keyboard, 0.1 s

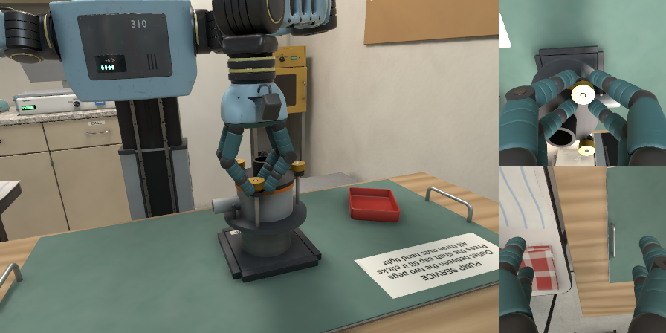R -459 79 423, 0 100 0, 99 0 17, 112, tips 19 -66 131, 19 66 131, -19 66 131, -19 -66 131. L 2 165 419, 0 100 0, -98 0 -22, 12, tips 19 15 131, 19 -14 131, -19 -14 131, -19 14 131. Base. Camera 322, -1 33 94, 100 4 0

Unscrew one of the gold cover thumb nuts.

L> d1 r1 s1 e12
